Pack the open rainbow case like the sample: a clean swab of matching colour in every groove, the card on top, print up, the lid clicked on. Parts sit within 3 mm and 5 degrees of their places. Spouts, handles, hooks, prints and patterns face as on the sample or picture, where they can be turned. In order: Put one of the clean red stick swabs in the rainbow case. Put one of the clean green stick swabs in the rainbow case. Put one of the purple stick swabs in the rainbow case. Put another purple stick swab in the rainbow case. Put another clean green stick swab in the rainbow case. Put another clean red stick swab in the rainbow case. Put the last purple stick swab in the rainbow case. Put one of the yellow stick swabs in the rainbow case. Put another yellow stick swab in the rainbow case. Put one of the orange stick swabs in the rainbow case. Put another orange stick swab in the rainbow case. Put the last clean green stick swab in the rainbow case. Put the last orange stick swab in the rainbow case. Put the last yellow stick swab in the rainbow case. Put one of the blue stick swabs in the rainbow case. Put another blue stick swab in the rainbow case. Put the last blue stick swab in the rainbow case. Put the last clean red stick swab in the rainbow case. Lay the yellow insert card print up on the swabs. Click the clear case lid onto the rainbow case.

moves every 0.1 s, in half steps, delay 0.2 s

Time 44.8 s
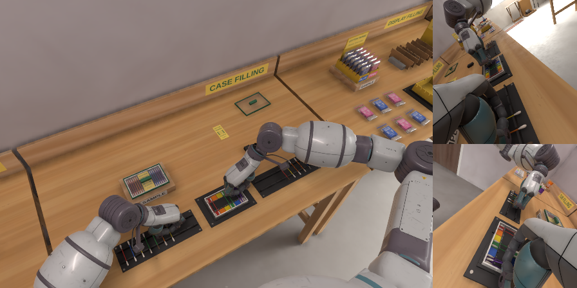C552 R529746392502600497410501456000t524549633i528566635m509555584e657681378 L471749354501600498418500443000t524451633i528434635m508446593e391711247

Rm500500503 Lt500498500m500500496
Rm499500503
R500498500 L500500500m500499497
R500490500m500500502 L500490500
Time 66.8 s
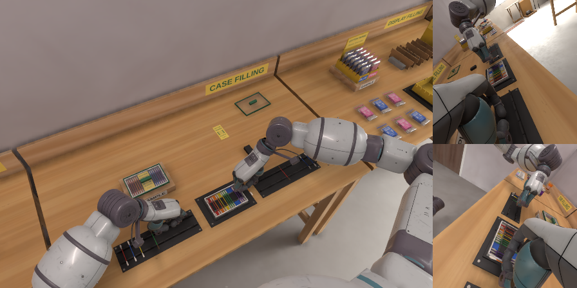C552 R534741393502600498411501455000t524551633i528566635m509556579e661679375 L469743354502600498418500443000t524455633i527428635m509446592e391708247

R425504457e443492531 L431504457500500500500
R442502469 L447504468
R461504478 L464504479
R482502491 L482502491
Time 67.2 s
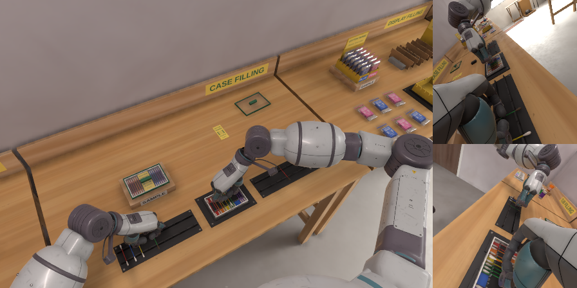C552 R516742383502600498411500455000t524551633i528566635m509556579e648679383 L453744344501600498418500443000t524455633i527428635m509446592e388706230

hold
hold
R500500500
R500502500 L500504500
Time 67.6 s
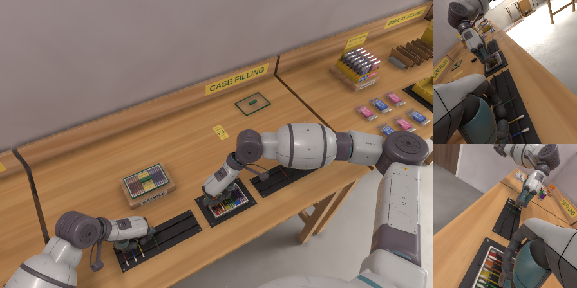C552 R511743380501600498411500455000t524551633i528566635m509556579e643679385 L448744341501600498418500443000t524456633i527428635m509446592e387706226

R499508502500502500500 L500516500
R501514502500504500500 L500526500
R501518502500504500500 L500524500e501502496
R499516502 L500516500t500499500i500502500
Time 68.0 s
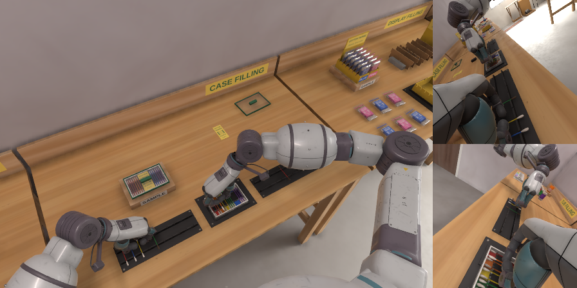C552 R511743380501600498410500455000t524551633i528566635m509556579e644679385 L448745341501600498418500443000t524455633i527428635m509446592e387706226

R500512500500502500500 L500508500t501495500i501505500
R500510500t501504498i500496498m500500499
Rt500501499i500499499m500500499 Li501505500
Rt500499500i500501500m500500501 Lt500497501i500503500
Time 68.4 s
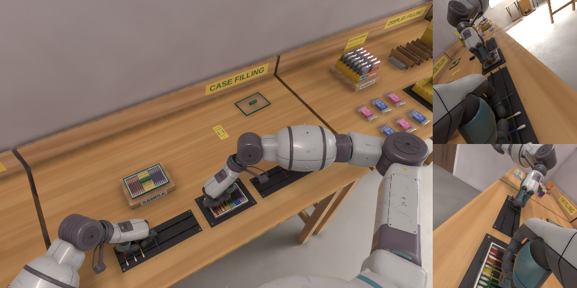C552 R511746381501600498410500457000t524551633i528566635m509556579e644680385 L449749341501600498418500443000t524454633i527430636m509446592e387707225

Rm500500501 Lt500500499i500501499
Rt500499500i500501500 Lt500499499i500502498m500500497
Rt500498500i500502500 Lm500501496
Rt500496500i500504500 Lt500497499i500503499m500500496
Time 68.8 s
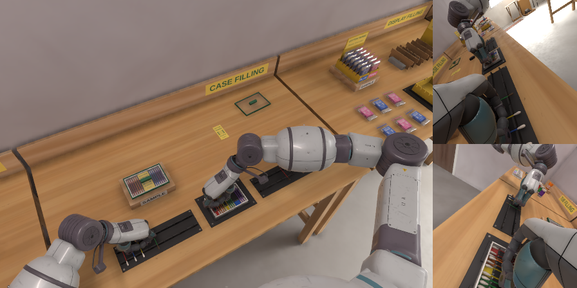C552 R511747381501600498409500458000t524550633i528566635m509556580e644680385 L448749341501600498418500443000t524451633i528434636m509446592e387707225

Rt500495500i499505500m500499504 Lm500500496
Rm500500507 Lm500500497
Ri499503500m500500507 Lm500500497
R500500500i499502500m499500507 L500500500
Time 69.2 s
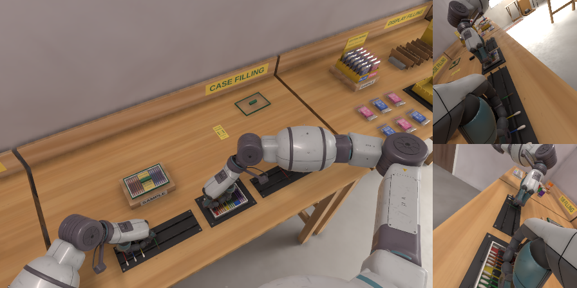C552 R511747381501600498409500458000t524546633i528570635m509555581e644680385 L449749341501600498418500443000t524451632i528435635m509446588e387707225

R500490500m499499506 L500490500
R502478501m500500503 L501480502
R514476508m500500502 L510478507
R530480517i500499500m500500502 L523482513
